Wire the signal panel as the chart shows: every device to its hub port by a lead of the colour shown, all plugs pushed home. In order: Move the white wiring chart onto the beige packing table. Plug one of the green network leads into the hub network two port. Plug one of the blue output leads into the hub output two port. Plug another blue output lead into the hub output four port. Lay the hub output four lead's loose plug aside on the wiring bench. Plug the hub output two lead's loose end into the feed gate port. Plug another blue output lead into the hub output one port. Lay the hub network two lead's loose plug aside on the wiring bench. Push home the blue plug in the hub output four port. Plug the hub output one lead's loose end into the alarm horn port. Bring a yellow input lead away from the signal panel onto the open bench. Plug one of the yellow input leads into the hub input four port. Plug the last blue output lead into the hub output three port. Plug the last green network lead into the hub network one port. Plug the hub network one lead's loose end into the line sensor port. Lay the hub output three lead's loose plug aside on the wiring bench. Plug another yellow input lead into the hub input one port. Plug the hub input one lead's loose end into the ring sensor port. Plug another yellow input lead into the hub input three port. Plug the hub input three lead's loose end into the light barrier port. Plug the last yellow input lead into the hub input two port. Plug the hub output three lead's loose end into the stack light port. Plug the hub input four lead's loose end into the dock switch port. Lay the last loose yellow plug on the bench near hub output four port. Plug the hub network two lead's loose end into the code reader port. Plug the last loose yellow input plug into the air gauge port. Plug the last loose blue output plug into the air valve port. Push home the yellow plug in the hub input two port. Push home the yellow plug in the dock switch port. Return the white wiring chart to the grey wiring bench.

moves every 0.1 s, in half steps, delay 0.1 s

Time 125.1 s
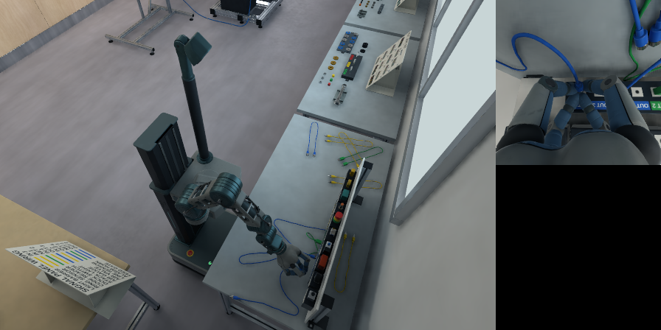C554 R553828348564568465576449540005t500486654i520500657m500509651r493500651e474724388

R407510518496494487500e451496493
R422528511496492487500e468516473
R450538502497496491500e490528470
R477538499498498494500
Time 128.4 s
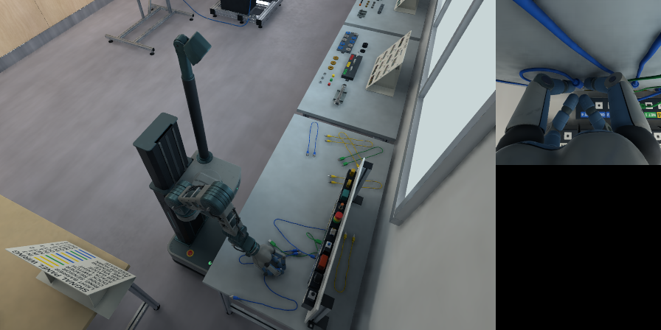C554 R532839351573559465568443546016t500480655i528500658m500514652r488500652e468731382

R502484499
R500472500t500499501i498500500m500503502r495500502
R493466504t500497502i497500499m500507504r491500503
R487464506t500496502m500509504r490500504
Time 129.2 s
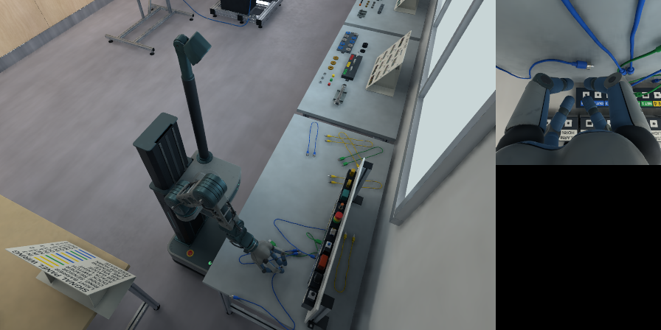C554 R530831352573559465568443546030t500475657i527500658m500524657r476500657e462724386

hold
Rr499500500
hold
hold
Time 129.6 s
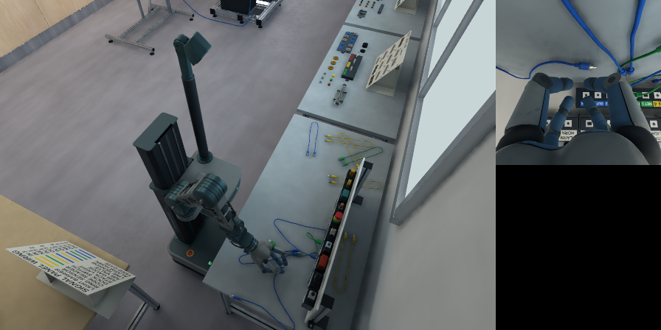C554 R530831352573559465568443546032t500474657i526500658m500525658r475500658e462724386

hold
hold
hold
hold
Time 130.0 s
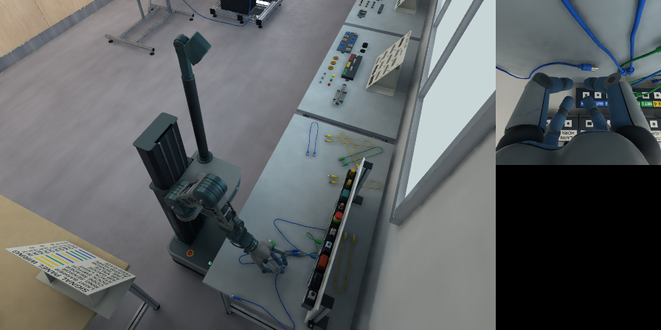C554 R530831352573559465568443546032t500474657i526500658m500525658r474500657e462724386

hold
hold
hold
hold
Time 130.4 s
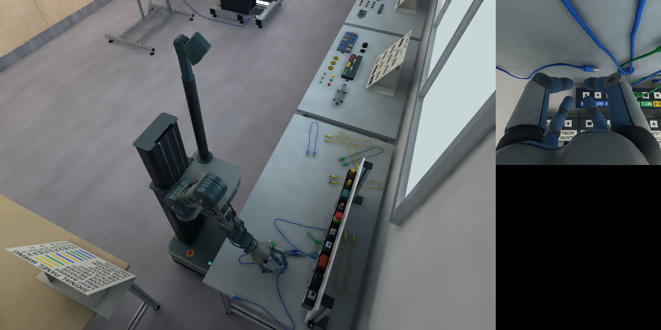C554 R530831352573559465568443546032t500474657i526500658m500525658r474500657e462724386

hold
hold
hold
hold
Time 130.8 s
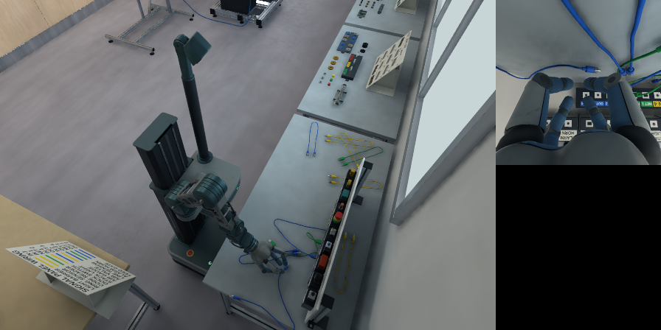C554 R530831352573559465568443546032t500474657i526500658m500525658r474500657e462724386

hold
hold
hold
hold
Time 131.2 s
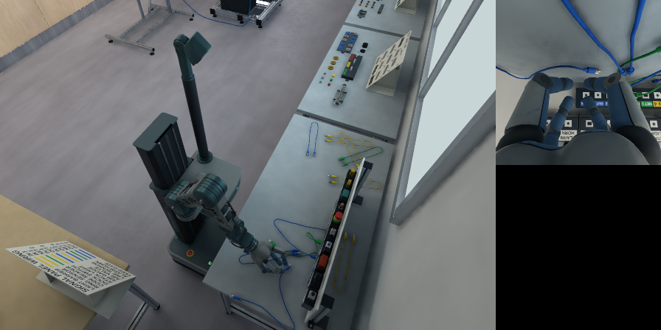C554 R530831352573559465568443546032t500474657i526500658m500525658r474500657e462724386

hold
hold
hold
hold
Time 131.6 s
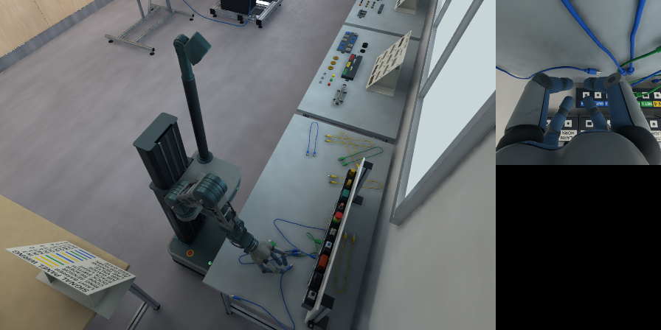C554 R530831352573559465568443546032t500474657i526500658m500525658r474500657e462724386

hold
hold
hold
hold
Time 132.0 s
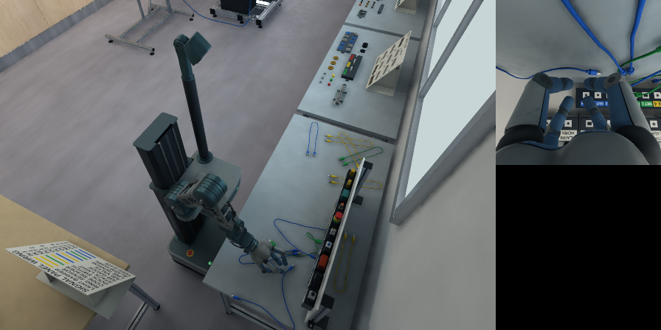C554 R530831352573559465568443546032t500474657i526500658m500525658r474500657e462724386

hold
hold
hold
hold
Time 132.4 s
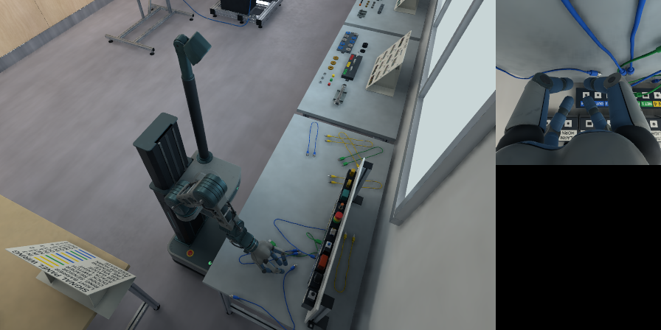C554 R530831352573559465568443546032t500474657i526500658m500525658r474500657e462724386

hold
hold
hold
hold
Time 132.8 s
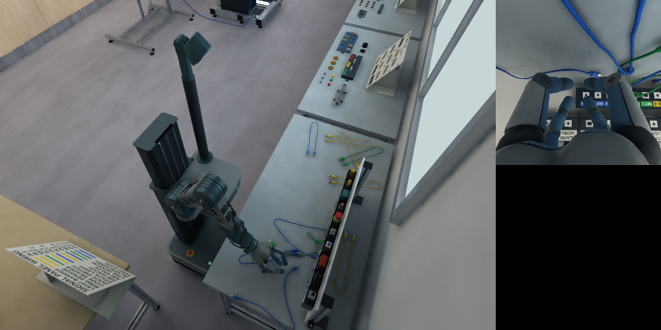C554 R530831352573559465568443546032t500474657i526500658m500525658r474500657e462724386

hold
hold
hold
hold
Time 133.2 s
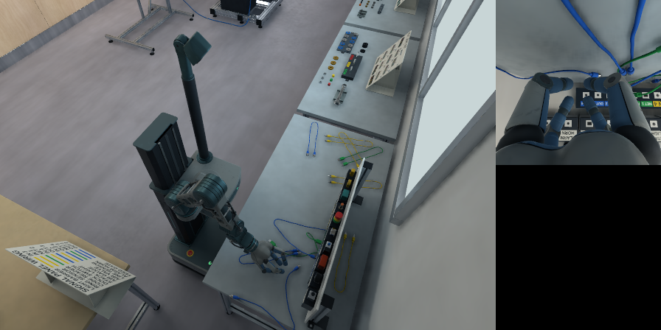C554 R530831352573559465568443546032t500474657i526500658m500525658r474500657e462724386

hold
hold
hold
hold
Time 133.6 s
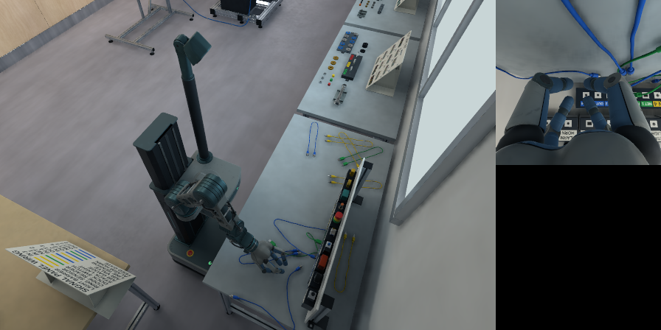C554 R530831352573559465568443546032t500474657i526500658m500525658r474500657e462724386

hold
hold
hold
hold
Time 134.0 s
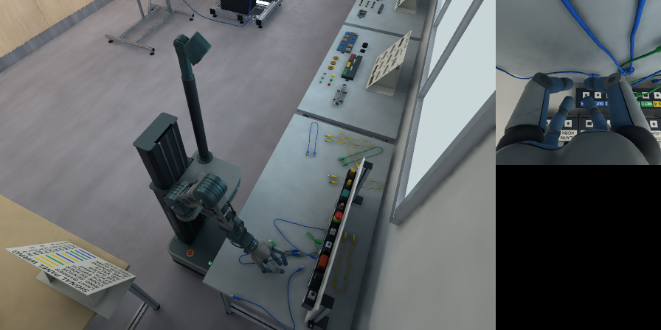C554 R530831352573559465568443546032t500474657i526500658m500525658r474500657e462724386

hold
hold
hold
hold
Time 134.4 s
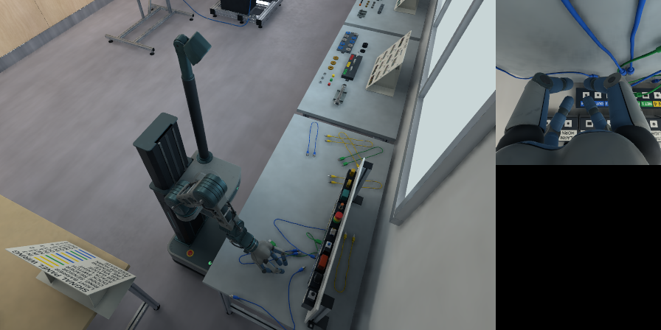C554 R530831352573559465568443546032t500474657i526500658m500525658r474500657e462724386

hold
hold
hold
hold
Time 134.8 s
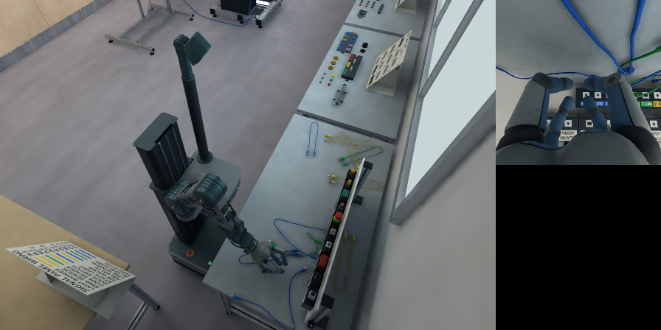C554 R530831352573559465568443546032t500474657i526500658m500525658r474500657e462724386

hold
hold
hold
hold
